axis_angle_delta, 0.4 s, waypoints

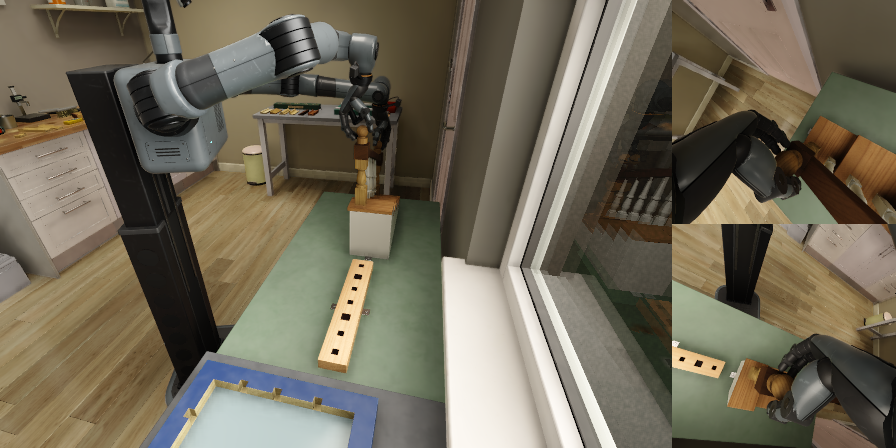R 545 50 432, 41 -22 -88, -69 55 -46, 45, tips 17 16 124, 26 77 124, 6 78 125, -13 41 67. L 669 393 284, -35 -32 -88, -53 -70 47, 45, tips 17 -16 123, 26 -77 125, 6 -78 125, -13 -40 67. Base. Camera 391 -958 703, 6 86 -50, 100 -8 -2

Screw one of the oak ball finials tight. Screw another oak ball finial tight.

right position: 0.2 -0.3 0.0; rotation: 0.00 -0.01 1.00 52.9; gripper: 4.5; thumb: 0.0 0.0 0.0; index: 0.0 0.0 0.0; middle: 0.0 0.0 0.0; ring: 0.0 0.0 0.0
left position: -0.2 0.1 -0.1; rotation: 0.00 0.00 1.00 53.1; thumb: 0.0 0.0 0.0; index: 0.0 0.0 0.0; middle: 0.0 0.0 0.0; ring: 0.0 0.0 0.0
base: 0.0 0.0 0.0
